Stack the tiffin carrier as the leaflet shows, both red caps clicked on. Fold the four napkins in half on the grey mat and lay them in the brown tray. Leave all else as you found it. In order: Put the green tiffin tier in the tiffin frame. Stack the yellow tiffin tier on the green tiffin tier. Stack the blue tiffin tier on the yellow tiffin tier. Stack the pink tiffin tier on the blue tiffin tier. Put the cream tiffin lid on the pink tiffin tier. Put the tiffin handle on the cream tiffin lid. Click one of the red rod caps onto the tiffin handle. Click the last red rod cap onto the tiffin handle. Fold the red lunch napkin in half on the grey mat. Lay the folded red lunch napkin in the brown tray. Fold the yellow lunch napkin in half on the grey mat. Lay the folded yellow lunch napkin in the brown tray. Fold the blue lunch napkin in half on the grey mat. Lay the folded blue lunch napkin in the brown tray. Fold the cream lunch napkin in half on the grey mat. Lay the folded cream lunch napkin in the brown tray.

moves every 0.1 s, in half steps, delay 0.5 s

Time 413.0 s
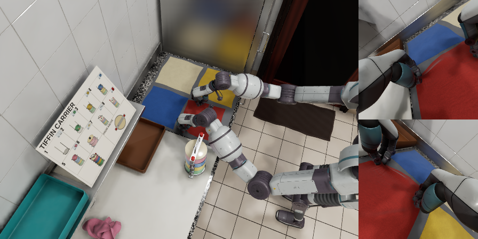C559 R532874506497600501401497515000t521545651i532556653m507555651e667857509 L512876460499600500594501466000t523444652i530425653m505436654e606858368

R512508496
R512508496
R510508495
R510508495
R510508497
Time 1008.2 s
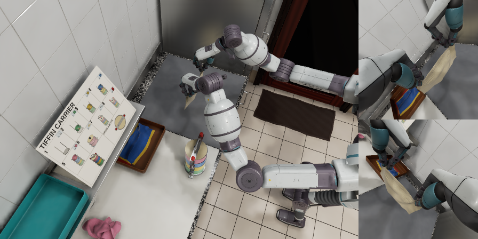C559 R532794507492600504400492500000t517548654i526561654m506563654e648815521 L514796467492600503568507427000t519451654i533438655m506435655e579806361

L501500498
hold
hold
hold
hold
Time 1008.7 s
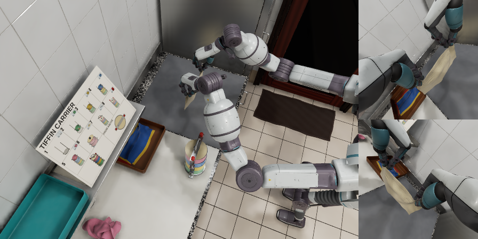C559 R532793507492600503400492499000t517548654i526561654m506563654e647814521 L514796466493600503567507427000t519451654i533438655m506435655e579805361

hold
B501503500
B502506500
B502511500
B503515500
R499500497 B504520500
B505523500
B505527500
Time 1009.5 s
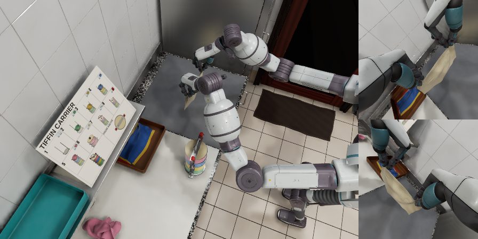C559 R531793506492600503400492499000t517548654i526561654m506563654e647814520 L514795466492600503567507427000t519451654i533438655m506435655e579805361

B505530501
B506533501
B507535500
B508537500
B508539500
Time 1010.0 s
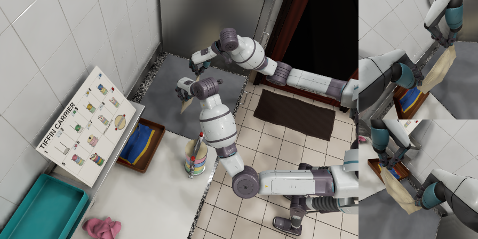C559 R526793499492600503400492499000t517548654i526561654m506563654e642814514 L508796458492600503567507427000t519451654i533438655m506435655e574805354

B508540501
B508541500
B508541500
B508541500
B508541501
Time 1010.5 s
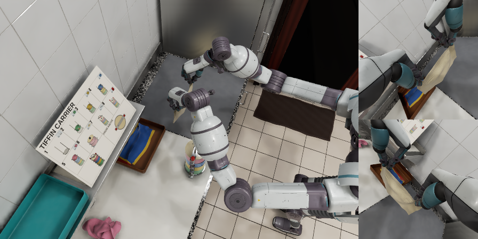C559 R516793484492600503400492499000t517548654i526561654m506563654e632814500 L498796443492600503568507427000t519451654i533438655m506435655e564805340

B508540501
B507538500
B507536500
B506534500
B506531501
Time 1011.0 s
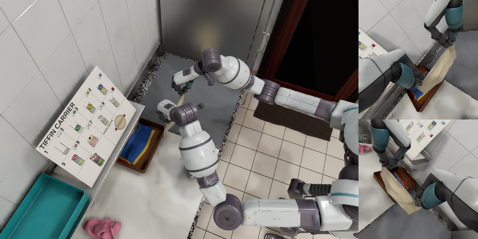C559 R503793466492600503400492499000t517548654i526561654m506563654e620814482 L486796426492600503568507427000t519451654i533438655m506435655e552805322

B506528500
B505524500
B504521500
B503517501
B503513500
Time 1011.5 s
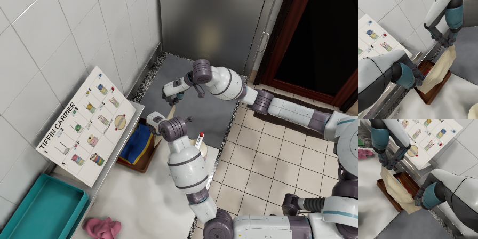C559 R493793450492600503400492499000t517548654i526561654m506563654e609814466 L475796410492600503568507427000t519451654i533438655m506435655e541805306

B502509500
hold
hold
hold
hold
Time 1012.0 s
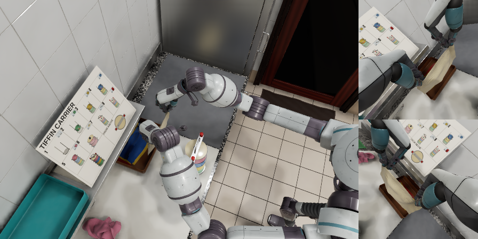C559 R486793441492600503400492499000t517548654i526561654m506563654e602814456 L468796400493600503568507427000t519451654i533438655m506435655e534805296

hold
hold
hold
hold
hold
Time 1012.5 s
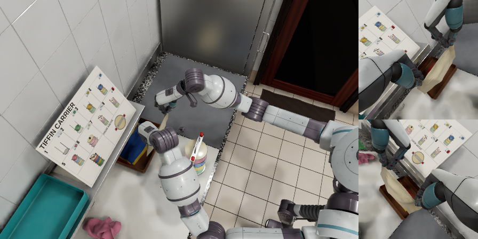C559 R485793440492600503400492499000t517548654i526561654m506563654e600814454 L467796399492600503568507427000t519451654i533438655m506435655e533805294

hold
hold
hold
hold
R500500500
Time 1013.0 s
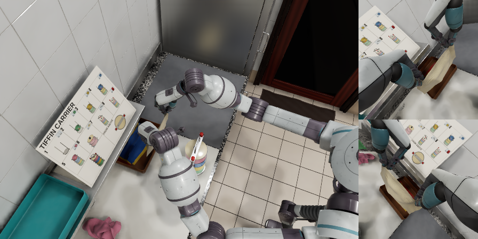C559 R485793440492600503400492499000t517548654i526561654m506563654e600814454 L467796399492600503568507427000t519451654i533438655m506435655e533805294

R500504500 L500504500
R500512500 L500512500
R502524501 L500522500
R501534503 L501534503
R501544503499500497500 L501546503499500497500
R501552503 L501554503
R503558503499500497500 L501556503499502497500
R503558503 L503560503
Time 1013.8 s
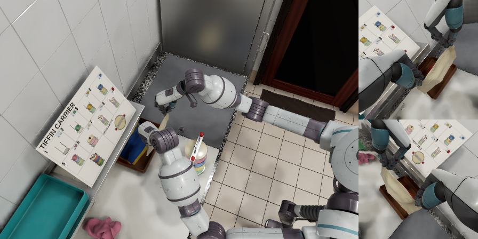C559 R485794440492600503400492499000t517548654i526561654m506563654e601815454 L467796399492600503568507427000t519451654i533438655m506435655e533805294

R504560501499500497500 L503558503
R502560501 L502560501501500498500
R502560501499500497500 L500558500499500497500
R501558503 L500562500
R502560501501500498500 L501560503
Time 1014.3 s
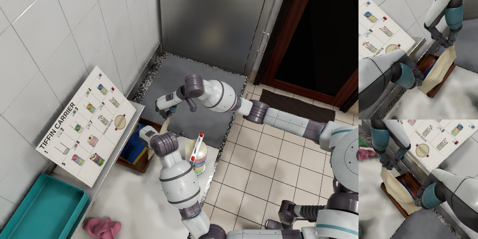C559 R485805440493600503400493499000t517548654i526561654m506563654e604822454 L468808400494600502568506427000t519451654i533438655m506435655e535812292

R500560500 L501560503
R500560500 L500558500501500498500e508524488
R499558502499500497500 L498560499
R499560502 L496558499
R495556502 L495558502
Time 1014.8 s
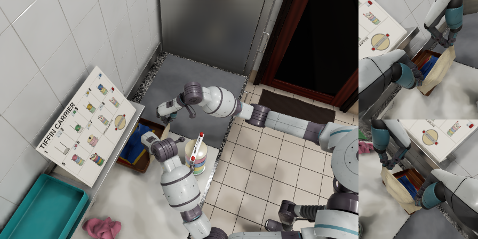C559 R486820440495600502400495499000t517548654i526561654m506563654e608830454 L468823400495600502567504426000t519451654i533438655m506435655e537820291

R487556506501500503500 L487556506499500502500
R474544512505500510500 L474546512503500510500
R464536517507500515500 L464536517507500515500
R457528519508500518500 L457528519508500518500
R453522519508500520500 L452520521508500518500
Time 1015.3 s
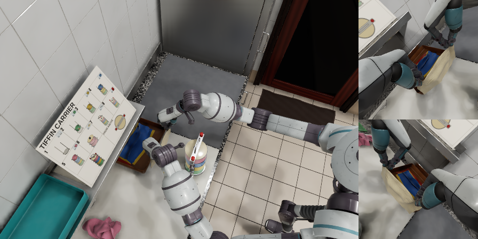C559 R486835441496600502400496499000t517548654i526561654m506563654e612838453 L468838400496600502567504426000t519451654i533438655m506435655e540827288

R452518521510500520500 L451518523510500520500
R452522521510500520500 L451520523510500520500
R452522521510500520500 L452522521510500520500
R454524522508500518500 L452522521508500518500
R454526522507500515500 L452526521507500515500
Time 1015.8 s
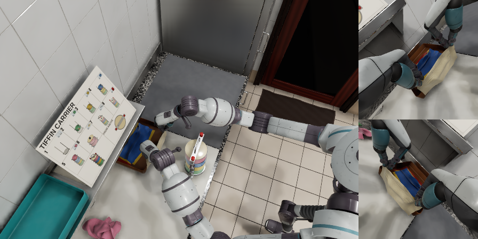C559 R479846444488599505401488499000t517548654i526561654m506563654e614842451 L461849403488599505567512427000t519451654i533438655m506435655e542832289

R454528522505500515500 L454526522505500515500
R454530522505500515500 L454528522505500515500e502498524
R454528522506500513500 L454528522506500513500
R454528522505500510500 L452526521505500510500
R452528521504500508500 L452526521504500508500
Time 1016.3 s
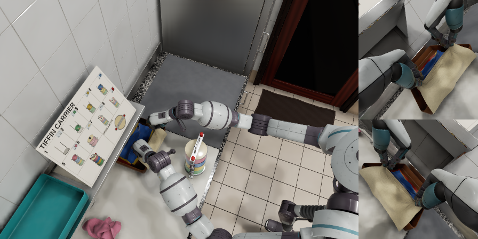C559 R466851449473596512404473498000t517548654i526560654m507563654e613844448 L448854409473596512564527428000t519451654i533438655m506435655e544835294

R452526521 L451526523
R454524522502500505500 L452524521502500505500
R457522519 L457520521
R466518518502502505500 L464518517
R474510512 L474512514501500503500
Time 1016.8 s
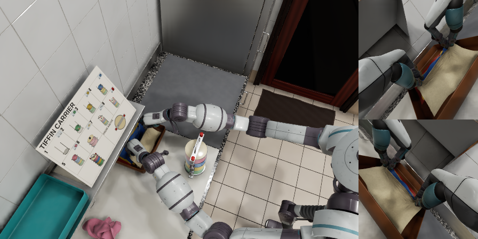C559 R454858455464592516407464496000t517547654i526560654m507562654e609842444 L436861414464592516561536429000t519451654i533438655m506435655e544835301

R487508508 L485508507
R492502504 L493502502501498503500
hold
hold
L500500500
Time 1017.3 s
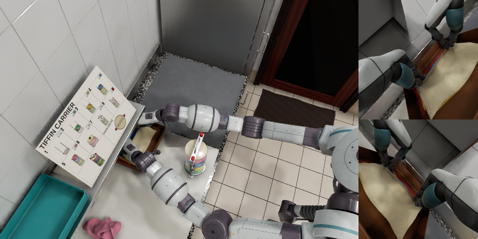C559 R443865459460590517408461496000t517547654i526560654m507562654e600835439 L425868419461591517559539429000t519451654i533438655m506435655e544829313

hold
hold
Rt506526490i503486494m500495497 Lt505474490i496515494m500506496
Rt505511495i503498499m499504499 Lt504489495i497504498m500498498
Rt504494498i502515501m499514500 Lt503507498i497488500m500487499
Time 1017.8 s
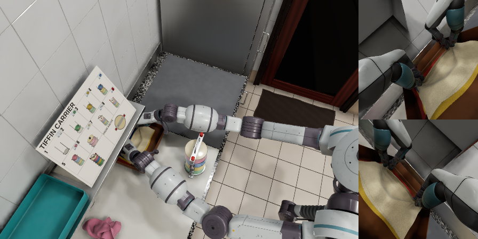C559 R441866460460590518409460496000t517547654i526560654m507562654e599833437 L423868420460590517559540430000t519451654i533438655m506435655e544827316

Rt503486499i499522501m500514500 Lt503515499i498482501m500485500
Rt504483500i499522501m500517501 Lt503516500i498479500m500485501
Rt501489501i500513500m500509501 Li499485499m500492501
Rt500496501i500504500 Lt500504500i499494499
hold
Rt500501500i500499500 Lt500499500i500501500
hold
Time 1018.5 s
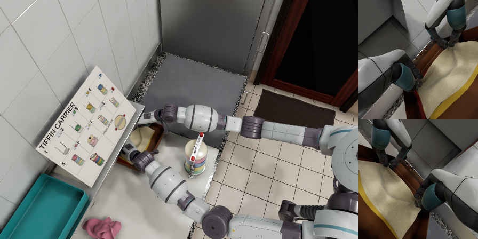C559 R441866460460590518409460496008t521544652i530571655m506573654e599833437 L423868420460590517559540430007t521456652i531431655m506425654e544828316

hold
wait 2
R497498501 L497498501500502500500
R493496502 L495496502
R490492503 L490494503
R493492502 L492492504
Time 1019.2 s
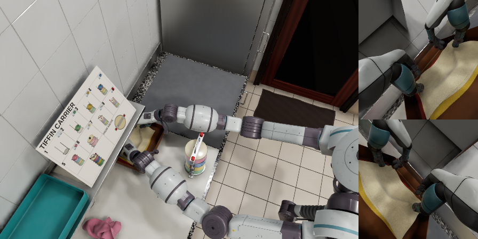C559 R441866460460590518409460496028t522534653i530583655m506582655e599833437 L423868420460590517559540430028t522466653i530418654m506418654e544828316

R495488502 L495486502
R495482502 L497484501
R497478501 L497482501
R500482500 L498482499
R500486500 L500484500
R499488502 L500486500
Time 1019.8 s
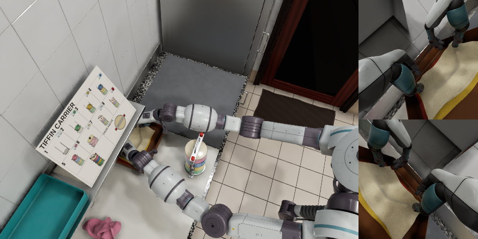C559 R439865461460590518408460496028t522534653i530583655m506582655e597831437 L422867421460590518559540430028t522466653i530418654m506418654e543825318

R499490502 L499490502
R500496500
R500498500 L500498500
hold
hold
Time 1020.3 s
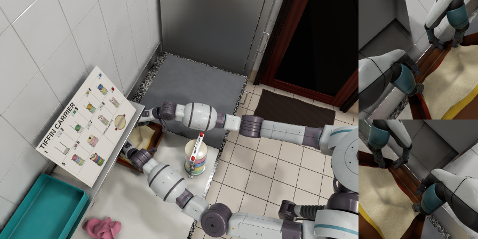C559 R439860461460590518409460496028t522534653i530583655m506582655e596829437 L421863421460590518559540430028t522466653i530418654m506418654e543824318

R512494496501498498500t500497500i500503500m500503500 L513494494t500504500i500496500m500496500
R527488490499498497500t500493500i500506500m500507500 L526488488499500497500t500507500i500493500m500493500
R547480483498500495500t500490500i500509500m500510500e539538533 L543482475497500497500t500510500i500490500m500490500
R560472475496500494500t500489500i500511500m500511500e547542536 L558474470498500495500t500511500i500489500m500489500e498530427
R574468471496500492500t500489500i500511500m500511500e552544538 L574470460496500492500t500512500i500489500m500489500
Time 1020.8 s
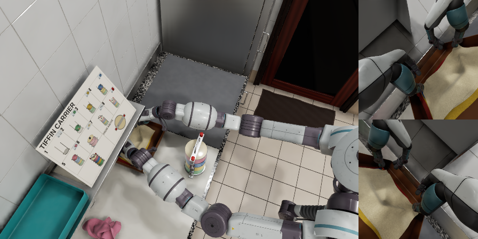C559 R439859461460590518409460496028t522534653i530583655m506582655e596829437 L421862421460590518559540430028t522466653i530418654m506418654e542823318

R582462468497500490500t500488500i500511500m500511500 L581462459497500490500t500512500i500489500m500489500
R589462466495500490500i500508500m500508500 L584462456495500490500
R589458466494498487500 L584460456496500488500
R583450470492498482500 L579450458492500482500
R575440474489500477500 L572444460490500475500
